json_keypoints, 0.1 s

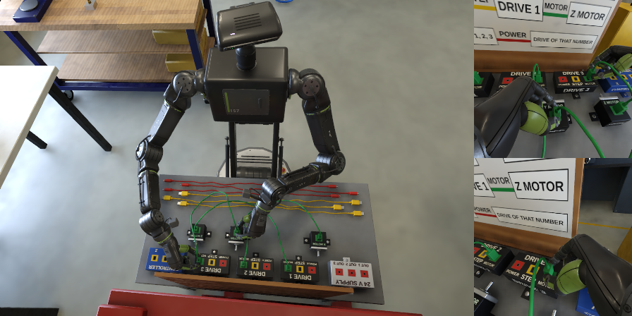R 617 -160 64, -2 66 -75, 100 5 2, 6, tips 16 32 124, 16 60 125, 7 45 62, -10 43 56, -22 42 51. L 503 -20 72, 4 -66 -75, -99 -15 8, 4, tips 10 -33 124, 17 -60 126, 7 -45 63, -10 -43 55, -22 -42 51. Base. Camera 756 77 1137, -46 -10 -88, -8 99 -8
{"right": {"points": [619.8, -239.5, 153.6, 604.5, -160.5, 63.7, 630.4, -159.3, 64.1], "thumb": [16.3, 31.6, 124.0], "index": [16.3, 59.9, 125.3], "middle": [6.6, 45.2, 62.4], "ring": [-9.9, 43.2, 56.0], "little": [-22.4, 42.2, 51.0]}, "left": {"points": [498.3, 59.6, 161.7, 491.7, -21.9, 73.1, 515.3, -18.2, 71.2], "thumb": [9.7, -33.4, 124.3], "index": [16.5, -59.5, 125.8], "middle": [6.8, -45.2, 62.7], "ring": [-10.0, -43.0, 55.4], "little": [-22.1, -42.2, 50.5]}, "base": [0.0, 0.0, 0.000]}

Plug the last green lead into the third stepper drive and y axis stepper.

{"right": {"points": [620.3, -239.5, 145.8, 607.3, -160.5, 56.0, 627.3, -159.4, 56.2], "thumb": [17.7, 48.3, 118.3], "index": [18.6, 43.7, 119.2], "middle": [6.6, 45.2, 62.6], "ring": [-10.1, 43.8, 55.2], "little": [-22.1, 42.2, 51.0]}, "left": {"points": [502.7, 59.2, 153.2, 495.2, -22.2, 64.7, 514.6, -18.3, 61.7], "thumb": [19.8, -72.1, 105.4], "index": [23.3, -22.7, 104.9], "middle": [6.8, -45.2, 62.9], "ring": [-10.2, -42.9, 55.1], "little": [-22.3, -42.1, 50.9]}, "base": [-0.1, 0.0, 0.000]}
